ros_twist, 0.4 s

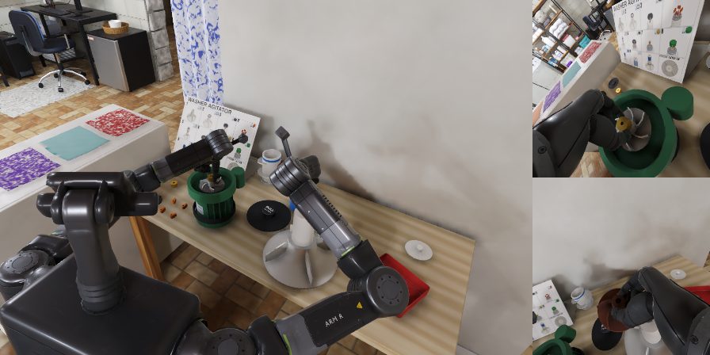R 612 -159 366, 55 56 -62, 71 -70 0, 11, tips 15 28 124, 15 64 125, 7 45 63, -10 43 56, -22 42 51. L 673 161 197, 1 0 -100, -52 -86 -1, 12, tips 15 -27 124, 15 -66 126, 6 -43 74, -10 -40 66, -21 -39 60. Base. Camera -158 -365 928, 74 28 -61, 37 -93 2

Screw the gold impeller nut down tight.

right_twist: {linear: {x: 0.000, y: 0.000, z: 0.000}, angular: {x: 0.00, y: 0.00, z: 0.00}}
right_gripper: {position: 0.000}
right_thumb: {thumb_x: 0.000, thumb_y: 0.000, thumb_z: 0.000}
right_index: {index_x: 0.000, index_y: 0.000, index_z: 0.000}
right_middle: {middle_x: 0.000, middle_y: 0.000, middle_z: 0.000}
right_ring: {ring_x: 0.000, ring_y: 0.000, ring_z: 0.000}
right_little: {little_x: 0.000, little_y: 0.000, little_z: 0.000}
left_twist: {linear: {x: -0.001, y: 0.002, z: 0.000}, angular: {x: 0.01, y: 0.00, z: -0.44}}
left_gripper: {position: 0.000}
left_thumb: {thumb_x: 0.004, thumb_y: -0.042, thumb_z: -0.013}
left_index: {index_x: 0.008, index_y: 0.045, index_z: -0.016}
left_middle: {middle_x: 0.000, middle_y: 0.000, middle_z: -0.005}
left_ring: {ring_x: 0.000, ring_y: 0.000, ring_z: -0.006}
left_little: {little_x: 0.001, little_y: 0.000, little_z: -0.005}
cmd_vel: {linear: {x: 0.000, y: 0.000}, angular: {z: 0.000}}
